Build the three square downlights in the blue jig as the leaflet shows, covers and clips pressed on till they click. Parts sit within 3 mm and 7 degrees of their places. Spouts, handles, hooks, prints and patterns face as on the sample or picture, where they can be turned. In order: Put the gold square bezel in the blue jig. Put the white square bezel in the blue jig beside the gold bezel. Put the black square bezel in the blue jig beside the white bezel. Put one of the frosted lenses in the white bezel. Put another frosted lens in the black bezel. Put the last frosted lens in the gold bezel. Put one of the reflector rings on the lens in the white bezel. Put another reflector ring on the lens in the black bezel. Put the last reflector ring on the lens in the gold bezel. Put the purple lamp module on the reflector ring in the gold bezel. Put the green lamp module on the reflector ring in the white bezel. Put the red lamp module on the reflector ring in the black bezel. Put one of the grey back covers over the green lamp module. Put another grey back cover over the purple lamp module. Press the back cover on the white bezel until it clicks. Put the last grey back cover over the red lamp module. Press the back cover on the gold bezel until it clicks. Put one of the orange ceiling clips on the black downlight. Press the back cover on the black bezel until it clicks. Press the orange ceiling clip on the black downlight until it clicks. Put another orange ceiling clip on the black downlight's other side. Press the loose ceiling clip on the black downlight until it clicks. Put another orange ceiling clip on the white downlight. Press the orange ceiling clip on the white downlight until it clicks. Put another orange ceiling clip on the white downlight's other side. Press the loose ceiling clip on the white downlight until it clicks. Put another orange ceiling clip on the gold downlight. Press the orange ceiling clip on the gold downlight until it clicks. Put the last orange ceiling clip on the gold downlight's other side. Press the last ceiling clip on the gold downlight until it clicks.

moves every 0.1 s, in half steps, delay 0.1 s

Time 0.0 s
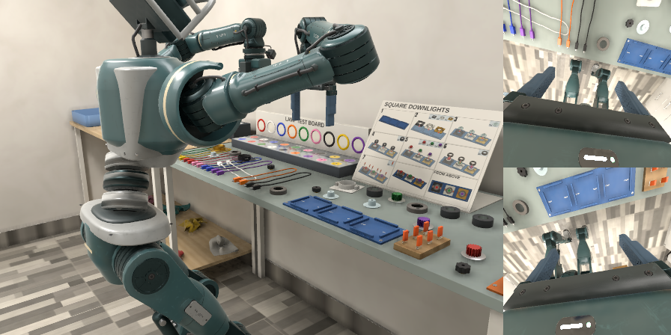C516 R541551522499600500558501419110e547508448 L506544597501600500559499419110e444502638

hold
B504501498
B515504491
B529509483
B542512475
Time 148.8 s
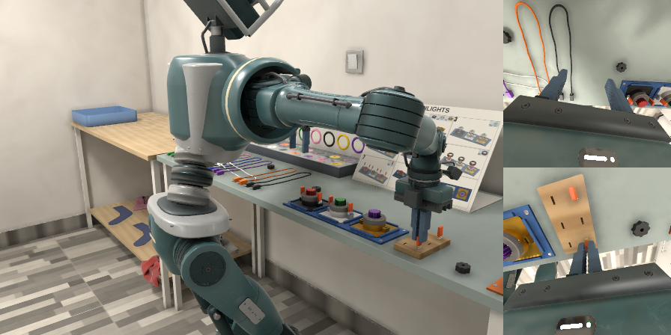C516 R593610474500600500558500419005e555532414 L542587611500600500544500410070e483531657

R500484500
R500468500
R498454501
R497444505
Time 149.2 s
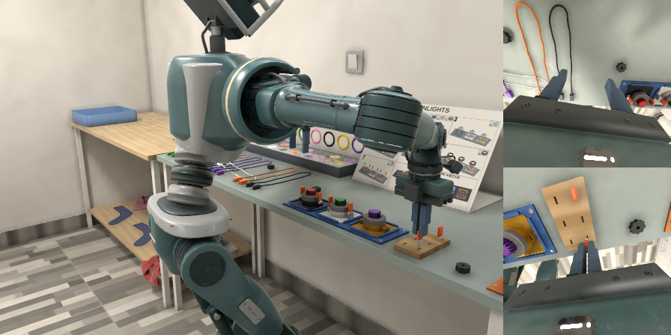C516 R593605474500600500558500419004e554532413 L542587611500600500544500410070e483531657

R486440530
R471444557
R462460580
R455476591498498501500e563462552
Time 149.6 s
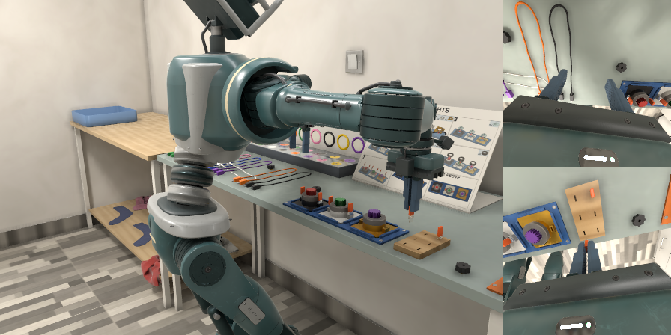C516 R589593483500600500558500419004e556530414 L542587611500600500545500410070e483531657

R453490595
R455496594
R453508595
R457516589503498500500
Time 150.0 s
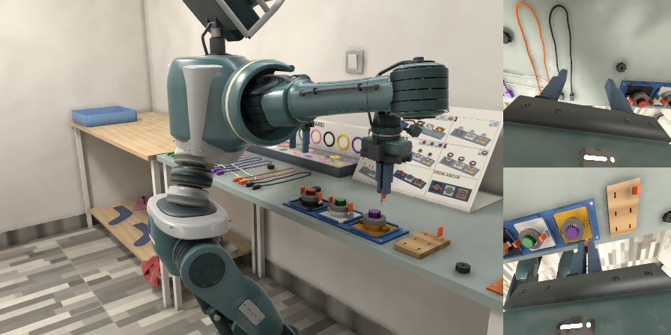C516 R579591503500600499559499419004e570522428 L542587611500600500545500410070e483532657

R467532571
R480544545
R491552520
R497550505
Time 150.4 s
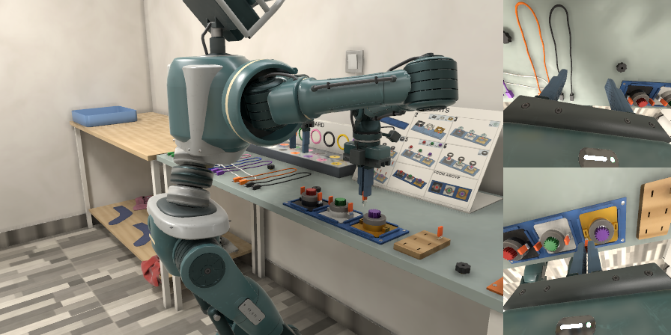C516 R573598516500600500559500420004e581521444 L542587611500600500544500410070e483532657

R500532500
R500512500
hold
hold
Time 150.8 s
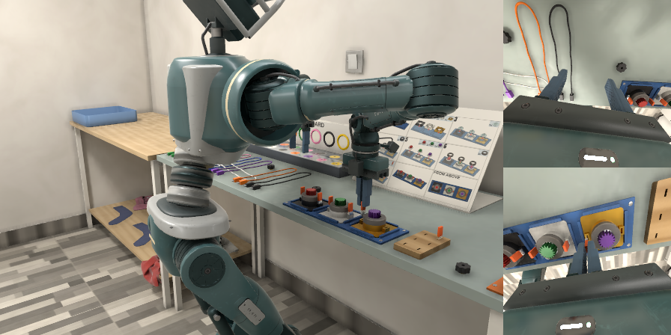C516 R573604516500600500559500420004e582524446 L542587611500600500544500410070e483532657

R502504499
R500510497500502500500e501498504
R502512499
R501512502
R500516500
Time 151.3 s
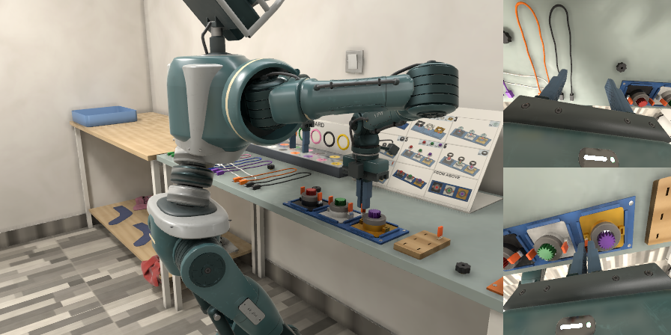C516 R573605516500600500559500419004e583524446 L542587611500600500545500410070e483532657

R500516500
R500510500
hold
hold
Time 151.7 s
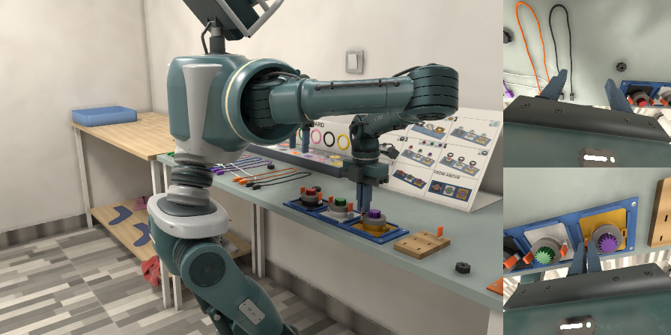C516 R573608516500600500559500419004e583525447 L542587611500600500545500410070e483532657

R500504500500500500510
R500504500500500500508
hold
hold
R500490500
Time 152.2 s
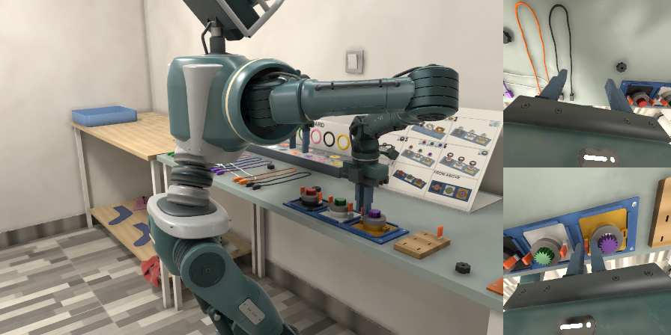C516 R573609516500600500559500419012e583526447 L542587611500600500545500410070e483532657

R500476500
R495474504
R489486512
R490504516
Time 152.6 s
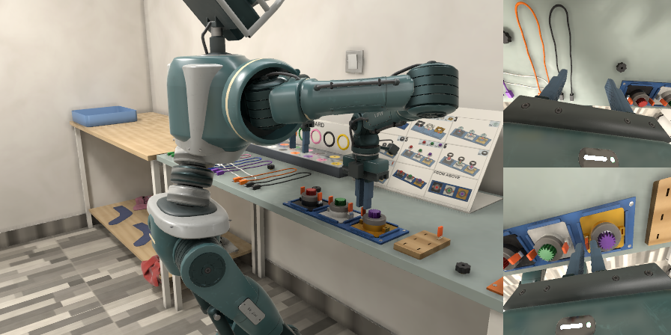C516 R573605516500600500559500419012e583524446 L542587611500600500544500410070e483532657

R495516509
R500524503
R502532499
R502536499
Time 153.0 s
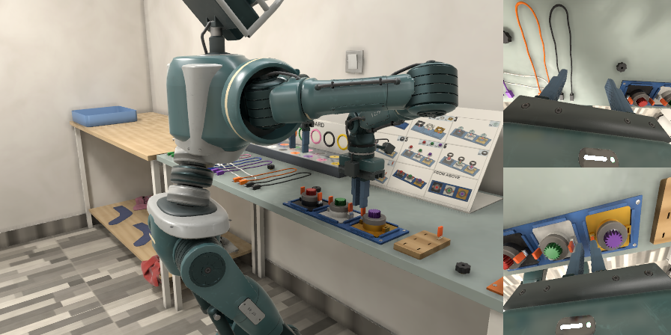C516 R571605518500600500559500419013e584524449 L541587611500600500544500410070e483532657

hold
R500524497
R500502497
R506482492503500503504
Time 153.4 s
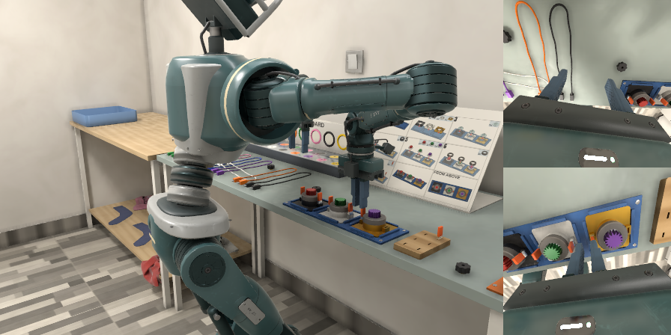C516 R571606518501600499559499419013e584524450 L541587611500600500544500410070e483532657

R517466486
R533464471e476482458
R556476454e469488446
R570486440
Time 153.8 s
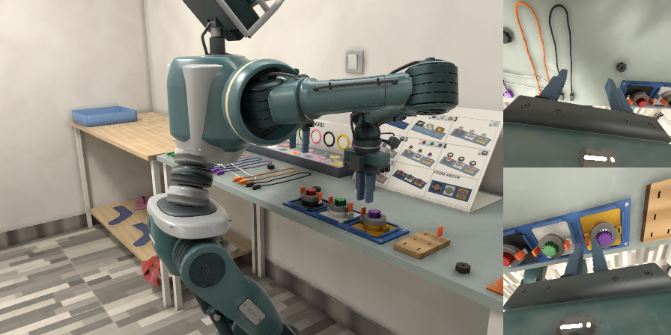C516 R575600515500600500559500419017e581522444 L542587611500600500544500410070e483532657

R575490437
R573496438
R576502438499502498500
R575510437
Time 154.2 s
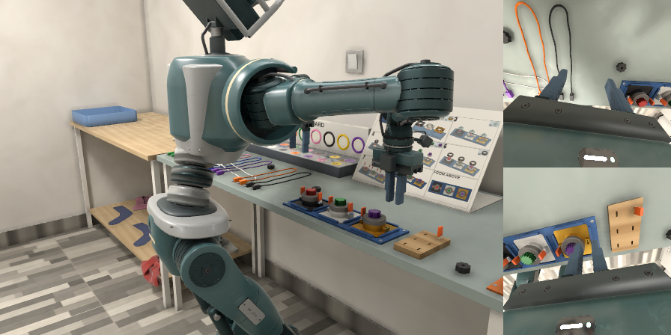C516 R590598502499600500559501419017e574524431 L542587611500600500544500410070e483532657

R573516438
R564520445
R550522460e495502494
R531518475e501498502
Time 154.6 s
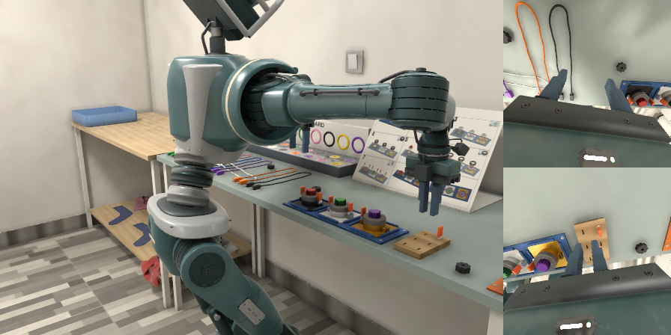C516 R606601489500600500558500419017e570526426 L542587611500600500545500410070e483532657

R512512490
R503506497
hold
hold
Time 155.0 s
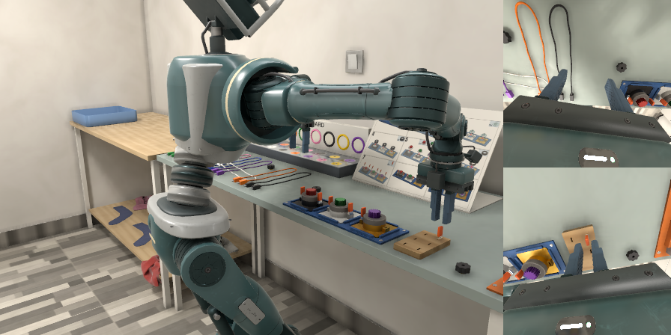C516 R610604486500600500558500419017e570526427 L542587611500600500545500410070e483532657

R498500501
hold
R500506500
R500514500
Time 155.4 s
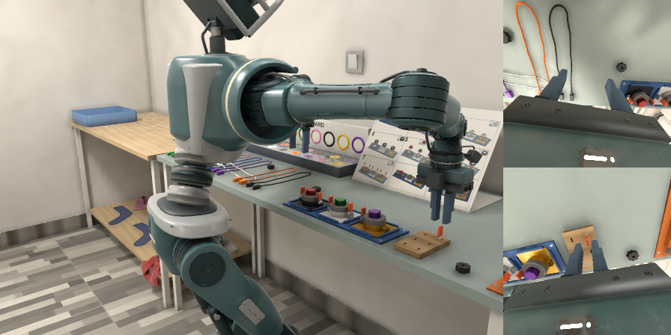C516 R610604486500600500558500419017e570526427 L542587611500600500544500410070e483532657

R500520500
R500524500
R500520500
R498514501
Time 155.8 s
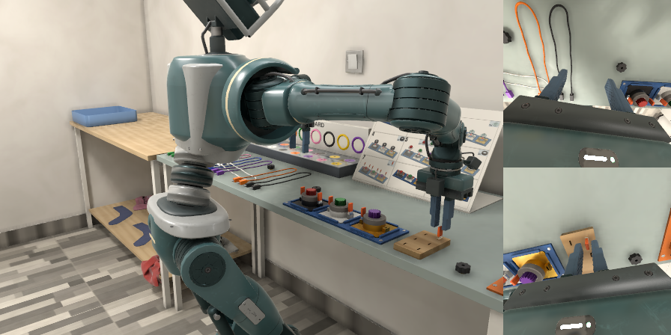C516 R610608486500600500558499419017e571527427 L542587611500600500544500410070e483532657

R500508500
hold
hold
R500500500500500500483
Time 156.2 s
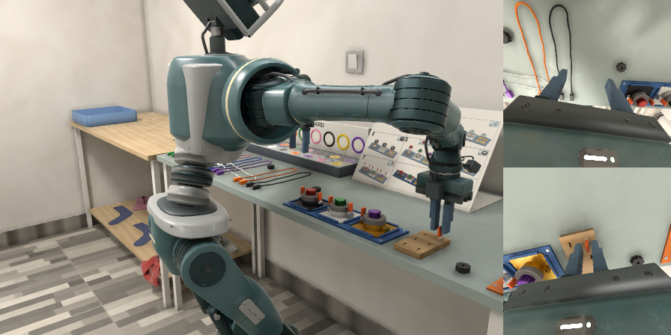C516 R610610486500600500558500419017e571528428 L542587611500600500544500410070e483532657

hold
hold
hold
R500498500
R500484500
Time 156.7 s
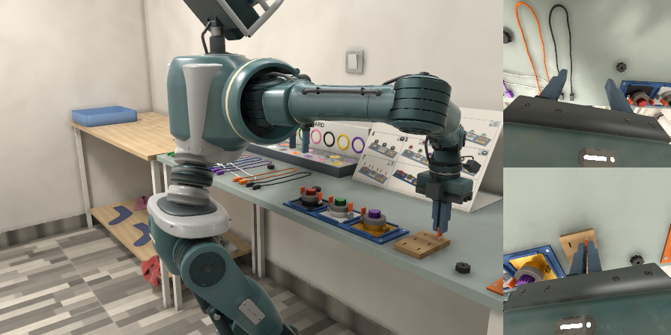C516 R610610486500600500558500419005e571528428 L542587611500600500544500410070e483532657

R500468500
R498454501
R494448502
R477444513
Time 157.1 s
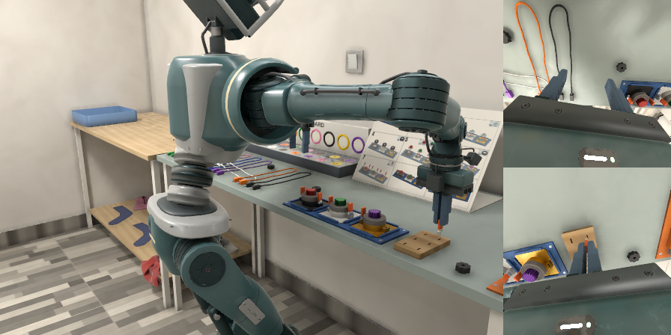C516 R610604486500600500558500419004e570527426 L542587611500600500544500410070e483532657

R455446527
R434460539498498501500
R421480546e505486506
R417496550501498502500e510486512
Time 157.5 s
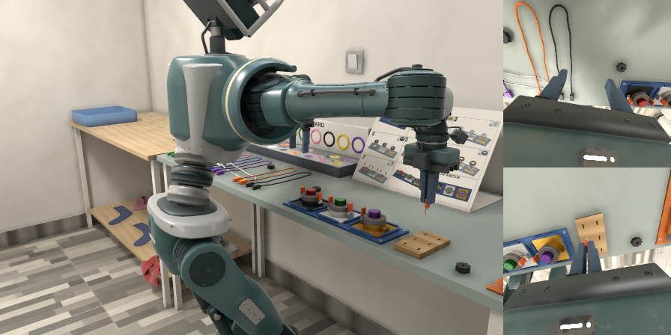C516 R601593491500600500558499419004e568525425 L542587611500600500545500410070e483532657

R421508549501498502500
R444526536
R470544520
R488552507
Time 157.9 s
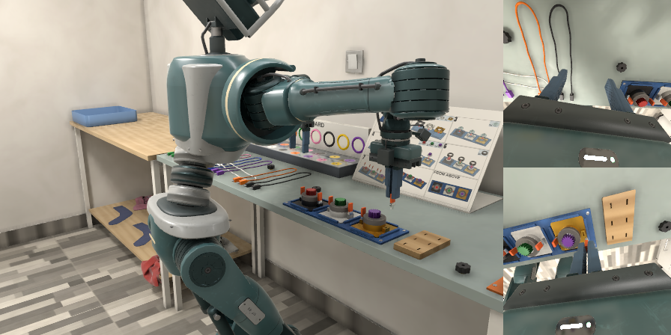C516 R585594500500600499559500420004e571523429 L542587611500600500545500410070e483532657

R496548501
R500530500
R501512502
hold
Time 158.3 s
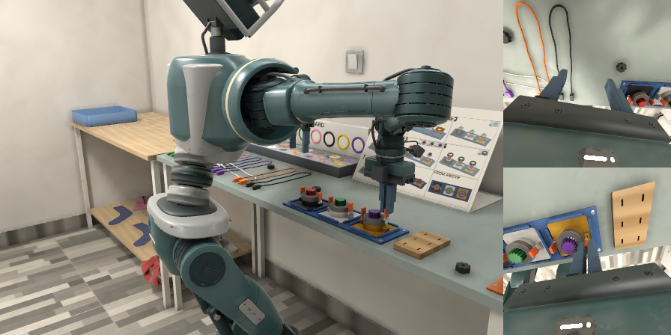C516 R583604501499600500559500420004e573526431 L542587611500600500544500410070e483532657

hold
hold
R500502497
R499506496500502500500
R499510498
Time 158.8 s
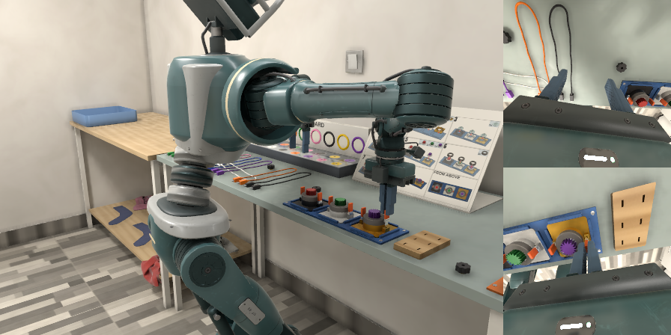C516 R583604501500600500559500419004e573526431 L542587611500600500544500410070e483532657

R501512502
R501514502
R500516500
hold
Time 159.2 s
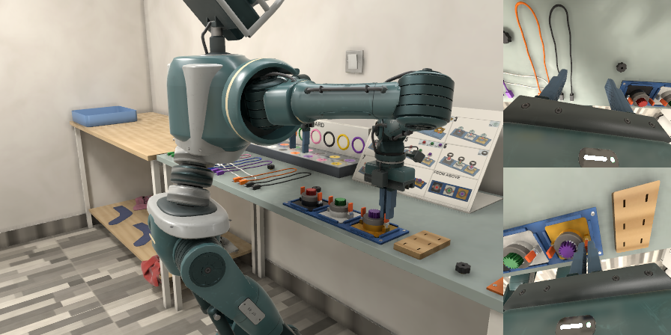C516 R583607501499600500559500419004e574527431 L542587611500600500545500410070e483532657

hold
R500502500
hold
R500502500500500500510
R500502500500500500508
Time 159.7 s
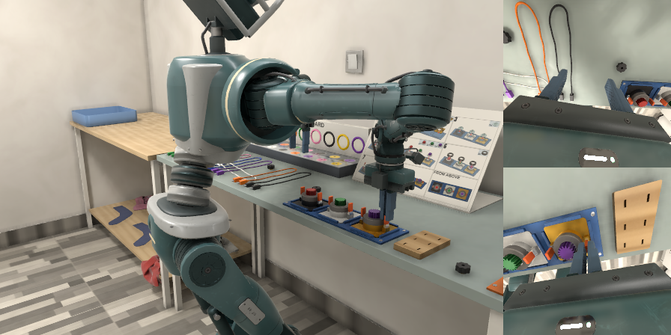C516 R583608501500600500559500419005e574527432 L542587611500600500545500410070e483532657

hold
hold
R500496500
R500484500
R500472497
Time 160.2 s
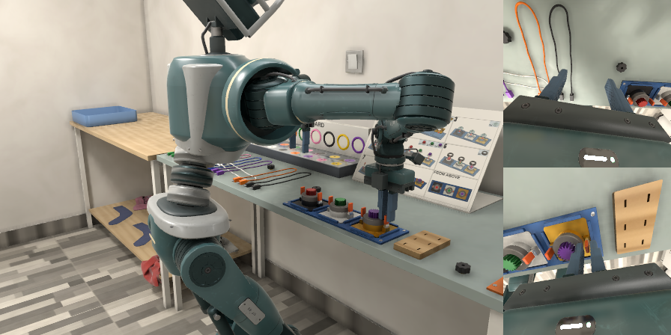C516 R583608501500600500559500419012e574527432 L542587611500600500545500410070e483532657

R507480489
R512496483
R510510487
R505520496
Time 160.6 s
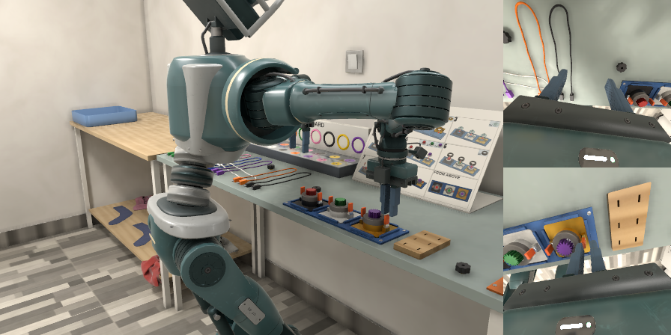C516 R585604499500600500559500419012e572526429 L542587611500600500544500410070e483532657

R500526500
R500534500e509500511
R500534500e509502511
R500530500
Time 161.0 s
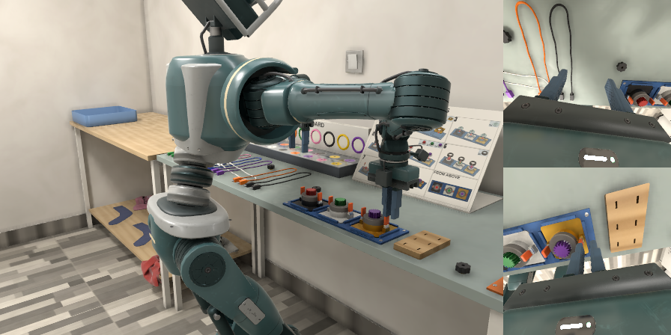C516 R585606499500600500559500419012e572526429 L541587611500600500544500410070e483532657

R500512497
R500488497499500498540
R502466493499500498540 L503498500
R507450484499500498540
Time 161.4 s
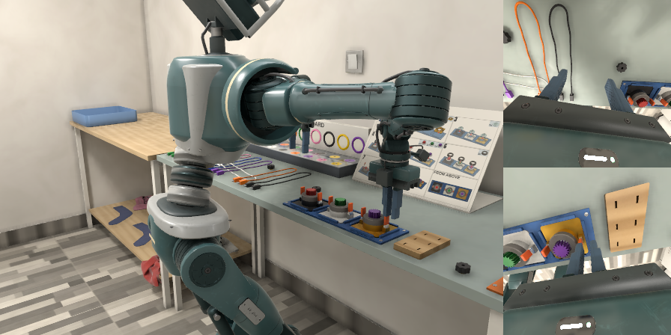C516 R585605499500600500559500419016e572526429 L542588611500600500545500410070e483532657

R518444462500500500540
R527442444500500500536
R526450443
R520466455
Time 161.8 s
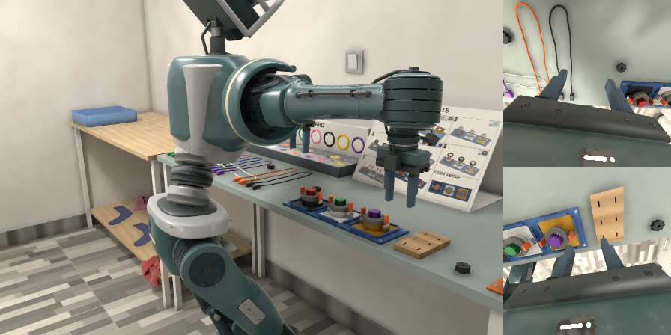C516 R589593491500600500559500419052e564526421 L542587611500600500544500410070e483532657

R511484476
hold
hold
R501500502
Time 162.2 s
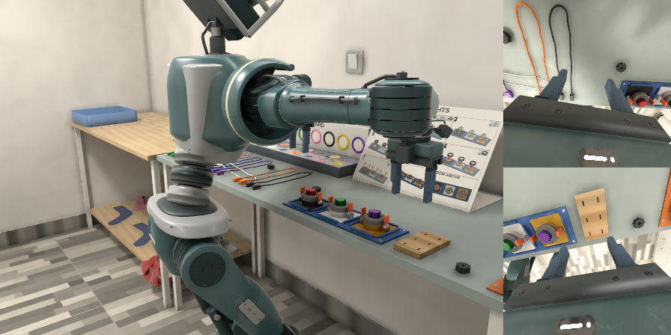C516 R591589485500600500559500419070e560527417 L542587611500600500545500410070e483532657

hold
R500500500
hold
hold
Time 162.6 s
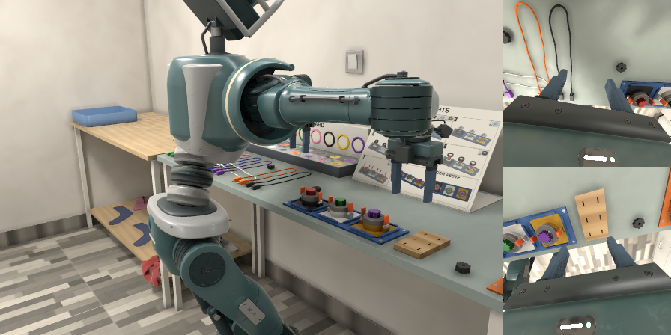C516 R592588485500600500559500419070e560527418 L542587611500600500545500410070e483532657

hold
hold
hold
hold
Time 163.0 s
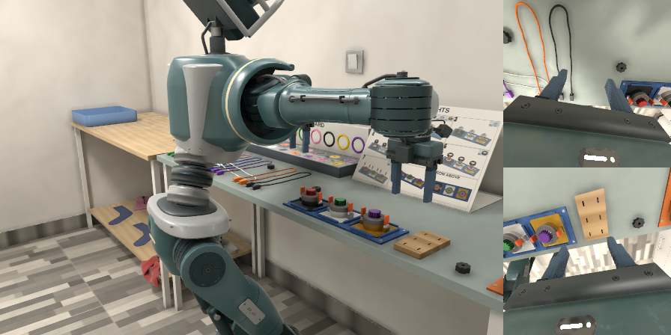C516 R592588485500600500559500419070e560527418 L542587611500600500544500410070e483532657

hold
hold
hold
hold
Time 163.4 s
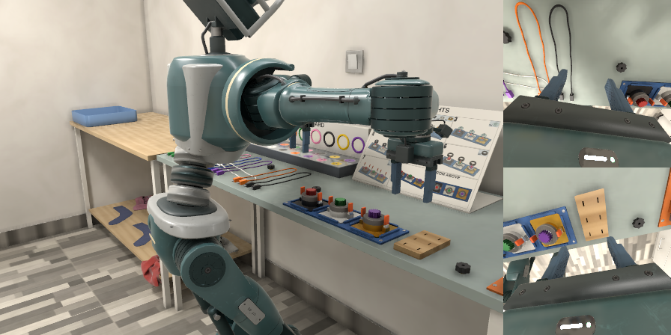C516 R592588485500600500559500419070e560527418 L542587611500600500544500410070e483532657

done
